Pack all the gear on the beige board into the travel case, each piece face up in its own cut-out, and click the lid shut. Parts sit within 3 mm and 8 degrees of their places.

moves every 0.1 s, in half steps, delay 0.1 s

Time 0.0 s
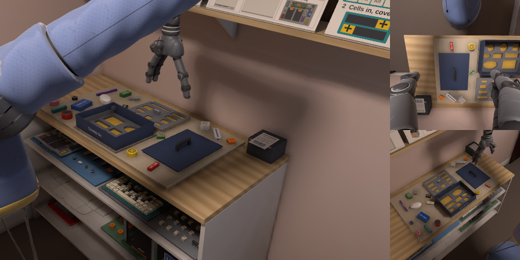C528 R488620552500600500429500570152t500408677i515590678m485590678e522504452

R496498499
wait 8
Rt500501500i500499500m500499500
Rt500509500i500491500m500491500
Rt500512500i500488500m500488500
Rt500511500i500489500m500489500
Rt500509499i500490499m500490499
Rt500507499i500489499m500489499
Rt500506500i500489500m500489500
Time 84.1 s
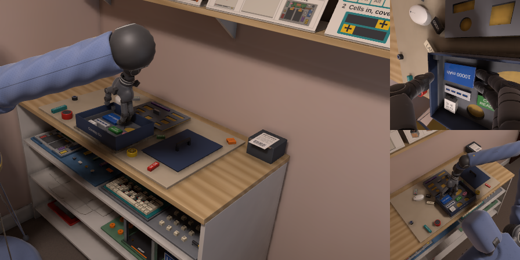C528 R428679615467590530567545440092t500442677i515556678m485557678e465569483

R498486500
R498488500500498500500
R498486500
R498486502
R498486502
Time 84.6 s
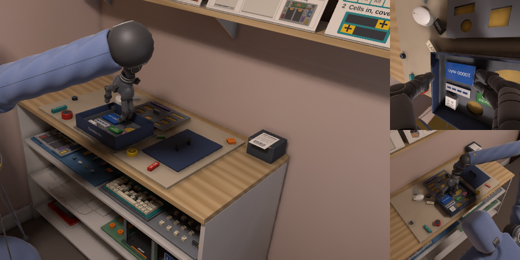C528 R428676614467589530567545441092t500442677i515556678m485557678e464567482

R498488500
hold
hold
R496498501
hold
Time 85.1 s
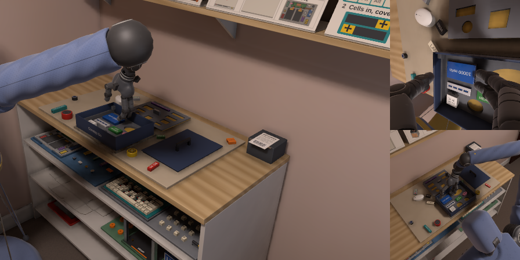C528 R428674614467589530567545441092t500442677i515556678m485557678e464566481

hold
R497486504t500493500i500507500m500507500
R496470510498502498500t500490500i500511500m500511500
R495456532495504495500
R491452555489508492500
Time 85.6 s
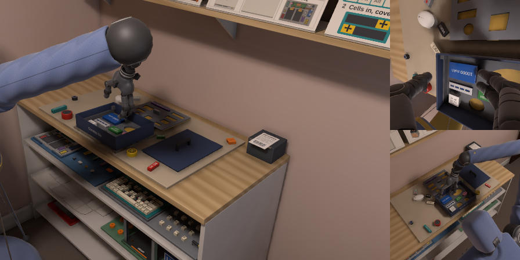C528 R428671616468590530567544440107t500434677i515564679m485564678e464565482

R487466581483510491500e495482613
R487484599479512489500e496498641
R486502605479512489500
R486510605479514489500
R484514603479514489500
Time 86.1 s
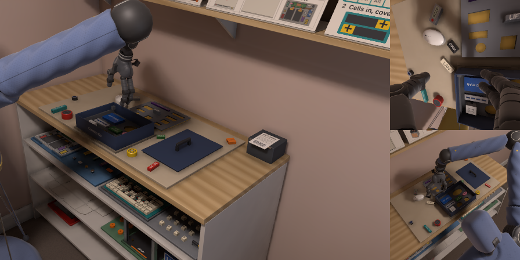C528 R427666636476595519564530429113t500432677i515567679m485567678e460559512

R486520601479514489500
R489526599479514491500
R489532597479514491500
R487536595479514491500e426514650
R490536579483512493500e432518625
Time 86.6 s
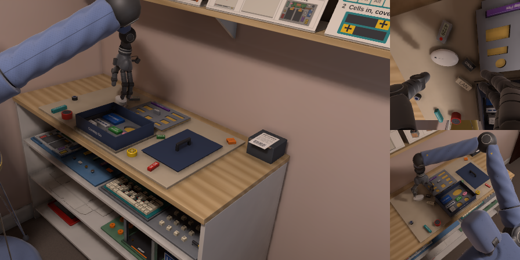C528 R424673664486599500555508417113t500432677i515567679m485567678e447557553

R491536555489508494500e454526588
R498528528495506495500e478526551
R498516512e492516523
hold
hold
